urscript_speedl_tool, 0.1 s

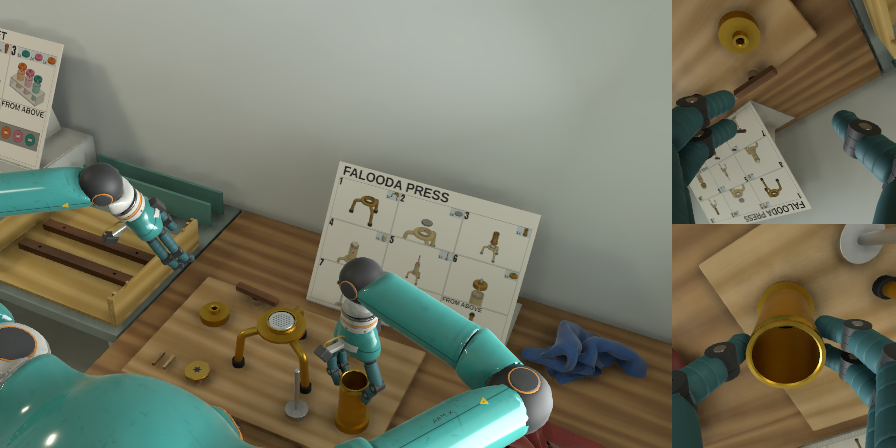R 75 1054 966, 0 100 -1, -65 1 76, 44, tips 0 -31 145, 12 30 147, -12 31 147. L -261 957 1224, 41 81 41, -39 -25 89, 70, tips 0 44 145, 12 -43 147, -12 -43 147. Base. Camera 1160, 2 59 80, 100 -4 0

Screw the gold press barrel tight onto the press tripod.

speedl(in_tool([0.000, 0.000, 0.000, 0.00, 0.00, 0.00]), a=5) # right
rq_move(200) # right
set_thumb([0.000, 0.034, -0.021]) # right
set_index([0.000, -0.028, -0.009]) # right
set_middle([0.000, -0.033, -0.009]) # right
speedl(in_tool([0.000, 0.000, 0.000, 0.00, 0.00, 0.00]), a=5) # left
rq_move(114) # left
set_thumb([0.000, 0.000, 0.000]) # left
set_index([0.000, 0.000, 0.000]) # left
set_middle([0.000, 0.000, 0.000]) # left
set_base([0.000, 0.000, 0.00])
